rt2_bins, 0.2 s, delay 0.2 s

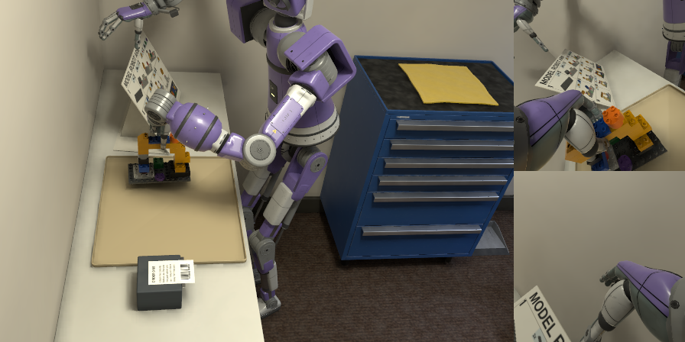R 476 -274 1206, 39 1 -92, 92 0 39, 96, tips 15 -12 123, 21 106 124, 4 106 125, -13 107 122. L 450 47 1019, 0 0 -100, 25 97 0, 25, tips 15 -27 124, 25 -67 125, 7 -68 125, -10 -43 55. Base. Camera 905 1318 1990, -42 -66 -62, -88 46 11

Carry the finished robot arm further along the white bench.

0 128 128 128 128 128 128 0 128 128 128 128 128 128 128 128 128 128 128 128 128 164 136 130 128 156 226 128 128 128 128 128 128 128 128 128 128 128 128 128 128 128
